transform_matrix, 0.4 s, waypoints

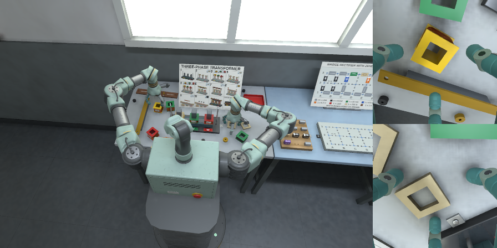R 481 -244 15, 0 0 -100, -41 91 1, 86, tips 0 -51 146, 44 25 147, -44 26 147. L 592 267 92, -1 0 -100, -59 -80 1, 85, tips 0 51 147, 44 -25 147, -44 -25 147. Base. Camera -364 -79 1175, 58 9 -81, 11 -99 -3
right matrix: -0.912 -0.411 -0.003 0.481 -0.411 0.912 0.004 -0.244 0.001 0.005 -1.000 0.015; gripper: 0.086; thumb: 0.000 -0.051 0.146; index: 0.044 0.025 0.147; middle: -0.044 0.026 0.147
left matrix: 0.805 -0.593 -0.009 0.592 -0.593 -0.805 -0.004 0.267 -0.005 0.009 -1.000 0.092; gripper: 0.085; thumb: 0.000 0.051 0.147; index: 0.044 -0.025 0.147; middle: -0.044 -0.025 0.147
base: 0.000 0.000 0.000

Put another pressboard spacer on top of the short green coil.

right matrix: -0.909 -0.417 0.002 0.480 -0.417 0.909 0.002 -0.244 -0.003 0.001 -1.000 0.011; gripper: 0.084; thumb: 0.000 -0.049 0.146; index: 0.041 0.026 0.147; middle: -0.043 0.025 0.147
left matrix: 0.812 -0.583 -0.005 0.592 -0.583 -0.812 0.003 0.267 -0.005 0.001 -1.000 0.091; gripper: 0.086
base: 0.000 0.000 0.001
